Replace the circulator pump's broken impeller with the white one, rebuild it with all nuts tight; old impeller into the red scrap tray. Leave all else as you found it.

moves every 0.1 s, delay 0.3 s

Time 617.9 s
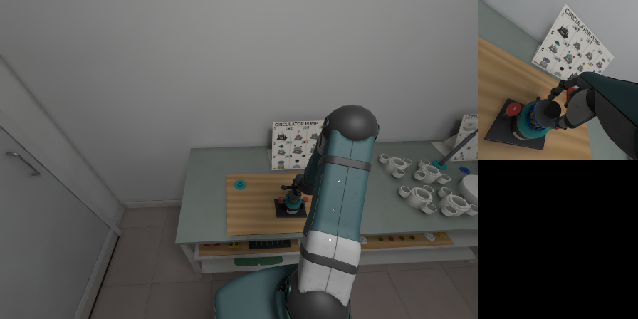C547 R569702388500600501529500596008t498530624i533563625m507545576e557565333

Rt514509499
Rt515510498i491488495
Rt515511496i491488494
Rt516513496i491487494
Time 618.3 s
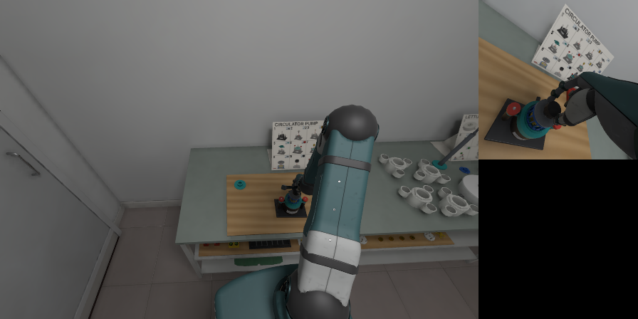C547 R569701388500600501529499596005t500533624i530561625m507545576e557565333

Rt515515495i493486494
Rt513517495i494485495
Rt511518494
Rt510519494
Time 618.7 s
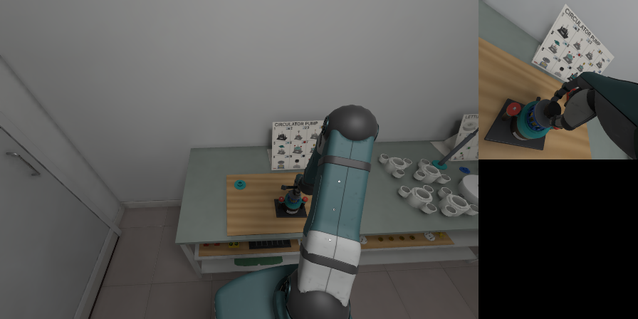C547 R569702388500600501529500596013t508527625i522565625m507545576e557565333

Rt503513496i500488497
Rt502503499i500498499
Rt502496500i499505500
hold
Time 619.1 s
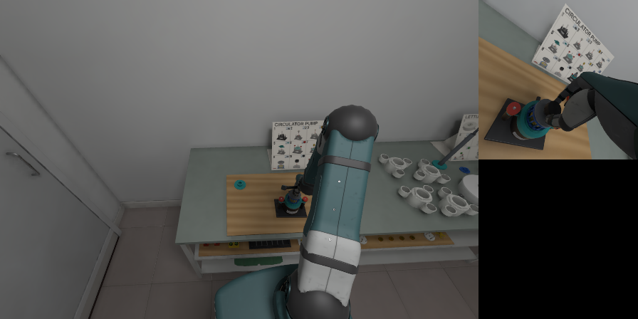C547 R569702388500600501529500596014t515526625i515567625m507545576e557565333

Rt501497500
Ri500501500
Rt498499500i501501500
Rt500501500i500501500
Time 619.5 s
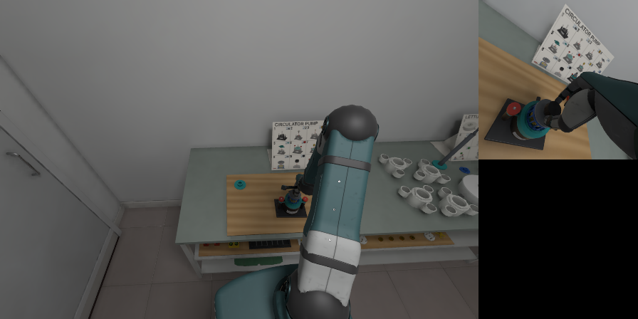C547 R569702388500600501529500596020t517523624i515571625m507545576e557565333

Rt499500500m500499499
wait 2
Rt499505500i500496500
hold
Rt500505500i501496500
Rt500499500i500496500
Rt500504499i500497499m500500499
Rt501510498i501492498m500500497
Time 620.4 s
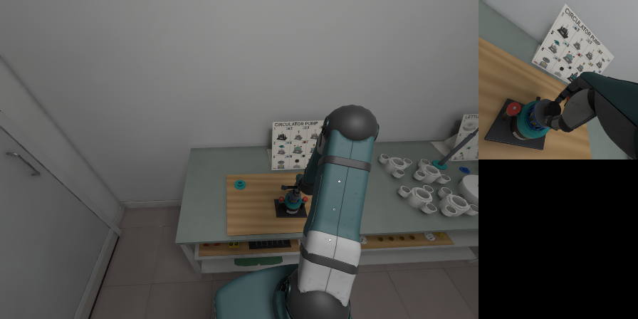C547 R569702388500600500529500596017t515524625i515570625m507544575e557565333

Rt501517496i502487497
Rt501517496i502486497m500500497
Ri502486496m500500497
Rt502516496i502486496m500500497
Rm500500497
Rm500500497
hold
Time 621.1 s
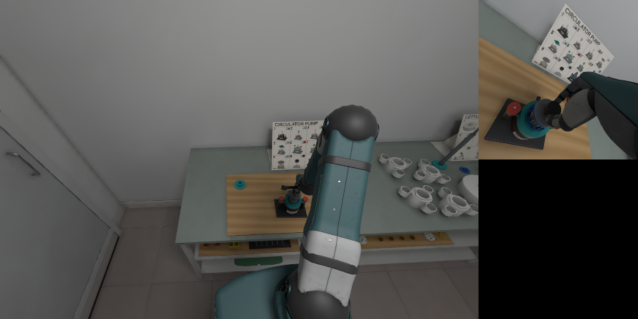C547 R569702388500600500529500596014t515526624i515567625m507544570e557565333

Rm500500497
Ri502485496m500500501
Rt500503499i500498499m500500503
Rt500495500i500505500m500500504
Rt496496500i504504500m500500503
Rt489499500i510501500m500500503
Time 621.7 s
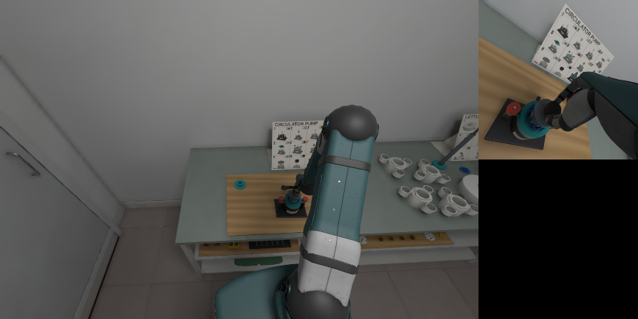C547 R569702388500600501529500596014t515526625i515567625m507544567e557565333

Rt484505500i515495500
Rt485508500i515492500m500500502
Rt493510500i508491500
Rt503513500i498488498m500501502
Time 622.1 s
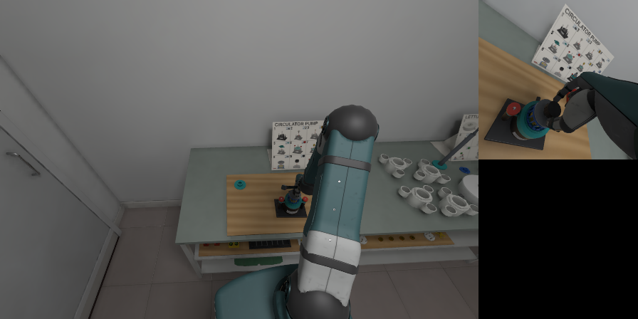C547 R569701388500600501529500596020t508523625i522570625m507544571e557565333

Rt511516499i491485496
Rt513516498i491485495
Rt515510499i493488496
Ri493488496
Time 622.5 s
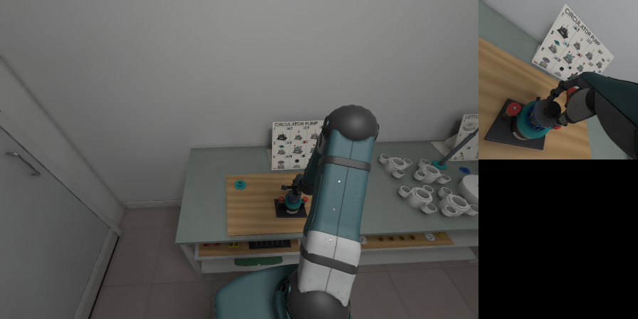C547 R569702388500600501529500596005t499533625i532560625m507544573e557565333

Rt515510498i492488495m500500501
Rt515511497i491487494
Rt516513496i492487494
Rt516514495i492486494
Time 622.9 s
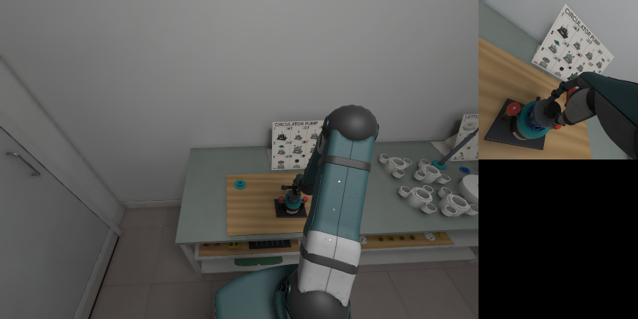C547 R569702388500600501529500596007t501532625i529562626m507545574e557565333

Rt515516495
Rt514517495i496484495
hold
Rt507498500i497503500
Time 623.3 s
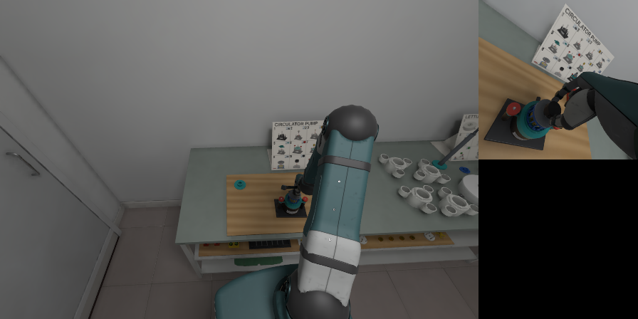C547 R569702388500600501529500596013t508527625i520566625m507545575e557565333

Rt506495500i498505500
Rt503495500i500505500
Rt494498500i507502500
Rt485503500i514497500
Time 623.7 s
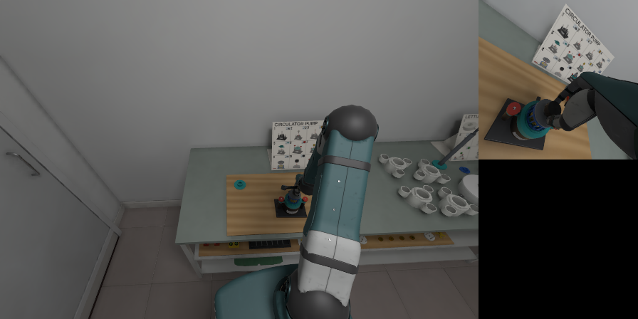C547 R569702388500600501529500596016t513525625i515568625m507545575e557565333

Rt482508500i517493500
Rt487510499i512491499
Rt498512499i503489498
Rt508515499i494486497
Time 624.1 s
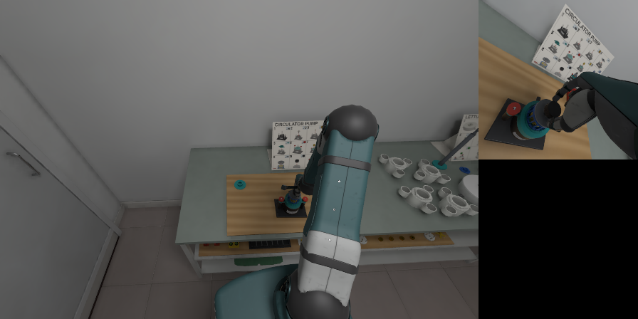C547 R569702388500600501529500596019t506523625i525570626m507545575e557565333

Rt513516498i491484495
Rt514510500i492488497
Rt514509499i492488496
Rt515509498i491488495
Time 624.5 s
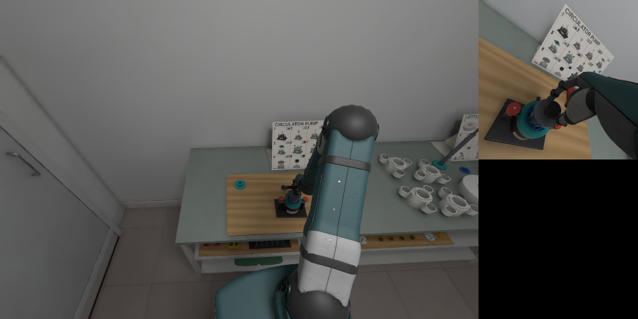C547 R569702388500600501529500596004t499533625i532560625m507545575e557565333

Rt515510497i491488494
Rt516512497i491488494
Rt517513496i492487494
Rt517514496i493486495
